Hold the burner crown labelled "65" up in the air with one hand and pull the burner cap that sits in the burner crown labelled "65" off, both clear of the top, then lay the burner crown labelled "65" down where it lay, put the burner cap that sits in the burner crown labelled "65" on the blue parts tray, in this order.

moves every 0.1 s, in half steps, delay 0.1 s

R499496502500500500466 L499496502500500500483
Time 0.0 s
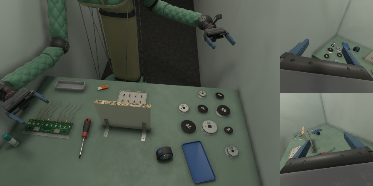C550 R386649351587507451451499413110e360674499 L606652452528507404404495472110e515663605

R513488500502498501500 L494502488501500496500
R535474494502498504500 L487508467502500491500
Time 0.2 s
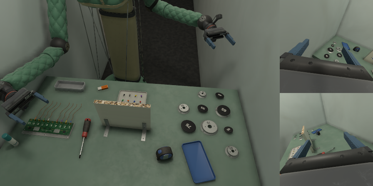C550 R387648351587508451451499413102e360674499 L605652451528507404404496472109e516663605

R561458490502496507500 L481520440504500488500
R582448486505494509500 L481530417508500486500
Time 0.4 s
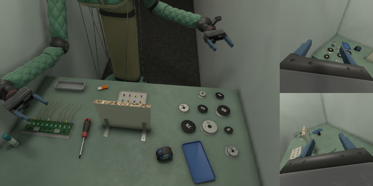C550 R393645350587510452452499412076e361672496 L604654446528507404404500472093e516666600

R595444485506492512500 L483538405511498486500
R598446488506492512500 L489544407513498490500
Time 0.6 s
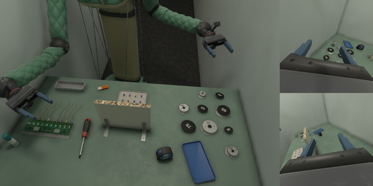C550 R400641348588514454454499411076e362671494 L602657438529508405404505472093e517668596

R597452492506492512500 L490548409515496497500
R602452496506492512500 L496552408517494501500
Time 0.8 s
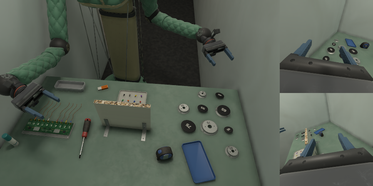C550 R413635346589519458457499410076e365668488 L601664426530513406405510471093e513678579

R605456498506492515500 L497554409518492504500
R604462500506492515500 L501556414518492509500
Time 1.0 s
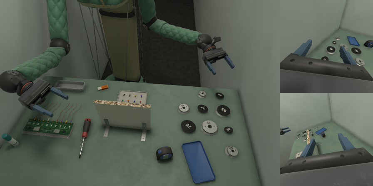C550 R424631346589525461460499408076e368665484 L601670416532519407405511469093e508683566

R610466505506492515500 L501558412519490512500e458536356
R609474507508492516500 L501560414520490513500e460528357
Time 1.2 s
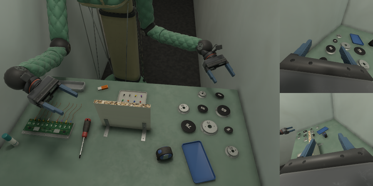C550 R433628345588529463462499408076e370664481 L601675409534525409406509468093e506685558

R607480512506492518500 L497560416520488516500e457520357
R605484516505492516500 L494560417521486519500e453512352
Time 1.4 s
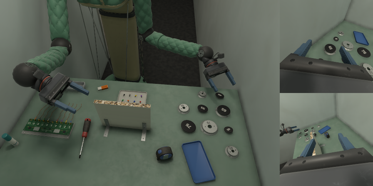C550 R444626346587535467464500407076e373661477 L601681400535533412407507465093e502688545

R589490516505494514500 L492552425518486519500e442502350
R569492513503494512500 L493542441515488517500e434494357
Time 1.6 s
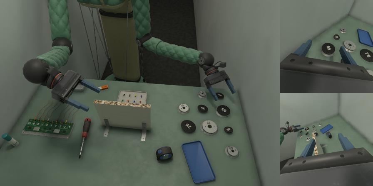C550 R457625347586542470467500405076e379657473 L601689389537543418409503460093e494690524

R540494511503496510500 L494526462510492510500e452492396
R515496507 L495510486505496504500
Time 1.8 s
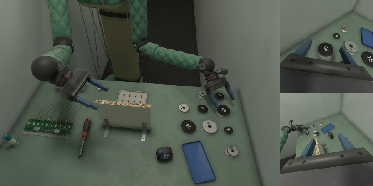C550 R462625348585545472469499405076e380656472 L600692385538547420410500457093e490689517

R502496507500500500500 L499500502502498501500
hold
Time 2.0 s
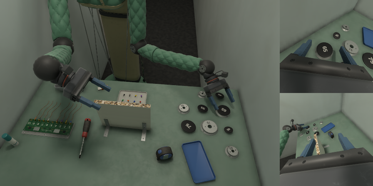C550 R463625348584546472469499405076e381656471 L600693384538549421410500456093e488689512

R499496504
hold
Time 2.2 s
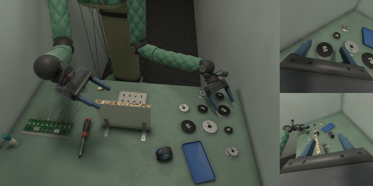C550 R463625348584546472469499405076e381656471 L600693384538549421410500456093e487689512

hold
hold
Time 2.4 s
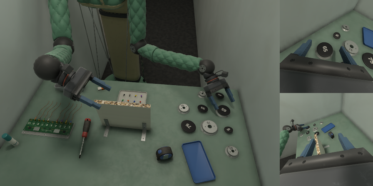C550 R463625348584546472469499405076e381656471 L600693384538549421410500456093e488689511

L498494503
R498492506 L498492506
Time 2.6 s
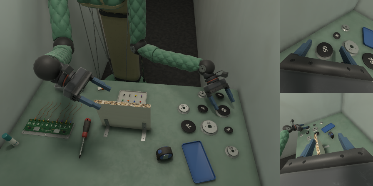C550 R463625348584546472469499405076e381656471 L600693384538549421410500456093e487689511

L498492506
R496494505
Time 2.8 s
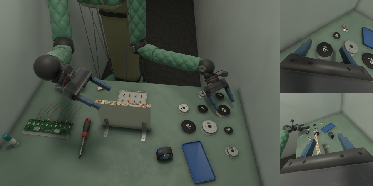C550 R463624348584546472469499405076e381656471 L600693384538549421410500456093e487689512

hold
hold
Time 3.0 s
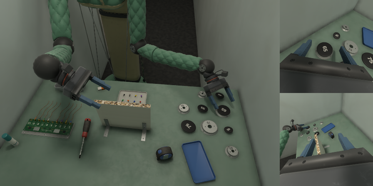C550 R462624348584546472469499405076e381656471 L600693384538549421410500456093e487689512

L501514496
L505532491
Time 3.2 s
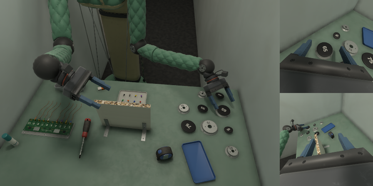C550 R462624348584546472469499405076e381656471 L600694384538549421410500456093e487689512

L504542488
L503538492
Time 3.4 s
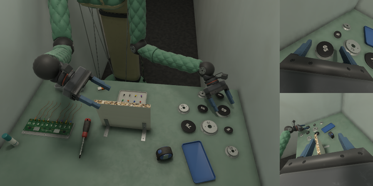C550 R462624348584546472469499405076e381656471 L601699382538549421410500456093e488689511

L501528496
L501516498e509500495
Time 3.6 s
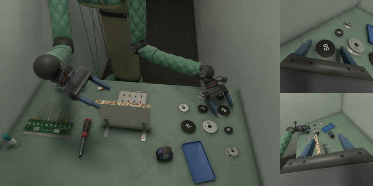C550 R462624348584546472469499405076e381656471 L601702382538549421410500456093e488689511

L501508498e509500495
hold
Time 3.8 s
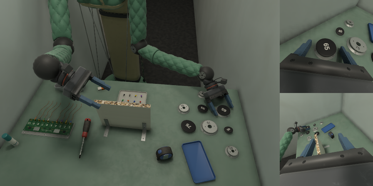C550 R462624348584546472469499405076e381656471 L601703381538548421410500456093e489689511

hold
hold
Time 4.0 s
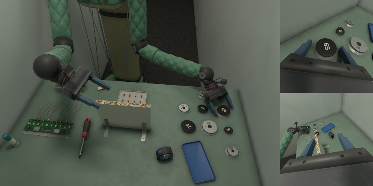C550 R462624348584546472469499405076e381656471 L601703381538548421410500456093e489689511

R513498505500498503500 L499498502500500500460
R531498509501498506500 L499498502500500500460
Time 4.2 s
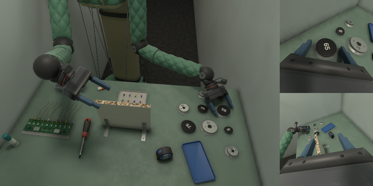C550 R463625349584546473469499405076e381655471 L601703381538548421410500456093e489689511

R550500514503496510500 L499498502500500500460
R561502520504496511500 L499498502500500500460
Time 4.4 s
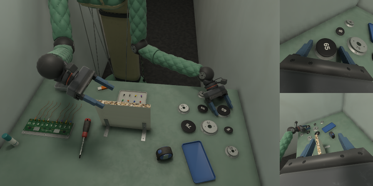C550 R468625350583549474471499404076e383654470 L601703381538548421410500456076e489689511

R567504522503496512500e520478478 L499498502500500500490
R570508524505496514500e497470468 L499496502500500500490
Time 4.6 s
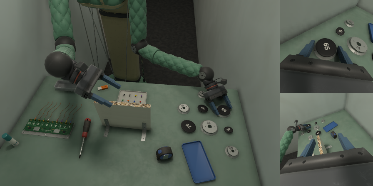C550 R474625351582552476472500404076e385654469 L601703381538548421410500456076e489689511

R569512526505494514500e500468467 L499482502500500500490
R566514526503494515500e518474476 L494464501500502500500
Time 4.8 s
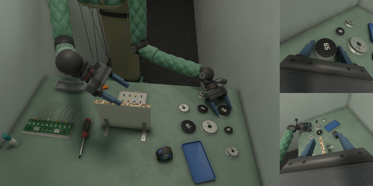C550 R481627353579557478473500404076e384651467 L601703381538548421410500456076e489689511

R567516532503494515500e534478483 L473442502501508498500
R567516535503494515500 L448430502501518496500
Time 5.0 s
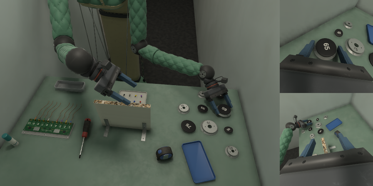C550 R488629355577561480475499403076e386649465 L600700381537549421410500457076e489689511

R564520535503496515500e528474481 L418432502501528493500
R561520535503496515500e508466471 L400446501501536493500e518504555
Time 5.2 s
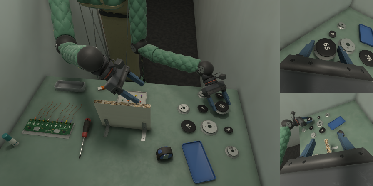C550 R497632359573567483478500403076e390647463 L592691381530549418406503467076e489689515

R561524535503494515500e511466470 L388452501501538493500e524504560
R559528536503494515500e529474479 L386452503501540493500
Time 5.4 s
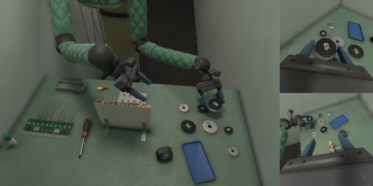C550 R504635363569571485479499402076e390644460 L580687381521548415402505479076e490690522

R559530538503494515500e534476483 L388454501501540493500
R558530540503496515500e515466474 L392454502502540494500
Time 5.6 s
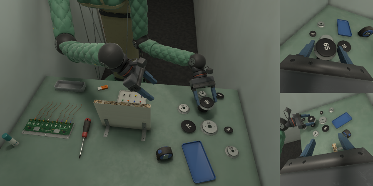C550 R509637365566574487481500402076e392643460 L571683381513549414401508490076e492690526

R555532540502496517500e509458469 L389454502502540494500
R551534542502496517500e509454466 L388452504501540493500
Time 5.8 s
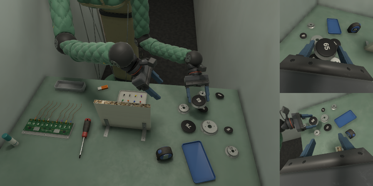C550 R515641369562578489482500402076e393640458 L561679381502549413401510503076e494690530

R550536544503496515500e516458470 L388452504501538493500
R548538543503496515500e519456469 L395454504499536494500
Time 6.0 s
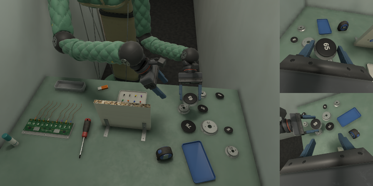C550 R522646374556582491484500401076e394634453 L546673381489550414403513520076e499689535

R546542539501496511500e521462476 L418464504501530496500
R541544529501498508500e519464479 L444474504501522496500
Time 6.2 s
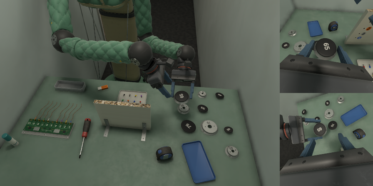C550 R526649377553584492485500401076e394632452 L539671381483550415405514528076e500689535

R534542524e519478489 L468484503500514497500
R525532517e516484492
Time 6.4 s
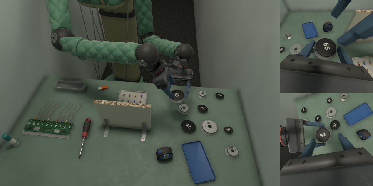C550 R531656380551586492486500401076e396628449 L534669382477551417408516535076e503689536

R517524514e515492497 L496494502
R511514509e516494500
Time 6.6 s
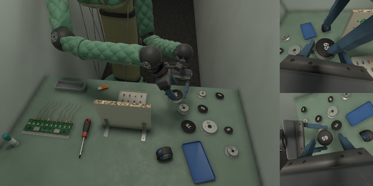C550 R533659381551586493486500401076e396627449 L533669382476551417408516536076e503689536

R505508507e512492497
R502500504e506486492
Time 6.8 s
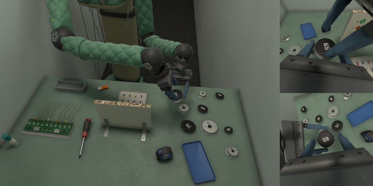C550 R534660382551586493486500401076e397628449 L533668381477551417408516536076e503689536

Re505488494
hold
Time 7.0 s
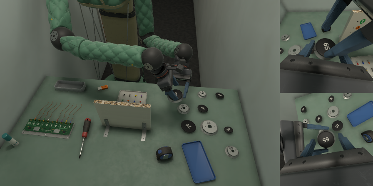C550 R534660382551586493486500401076e396626448 L533668382477551417408516536076e503689536

hold
hold
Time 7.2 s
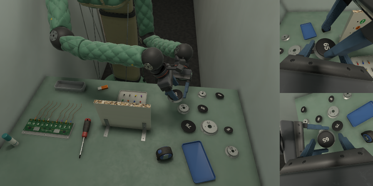C550 R534660382551586493486500401076e396626448 L533668381477551417408516536076e503689536

R501512508500498500500
R506526512
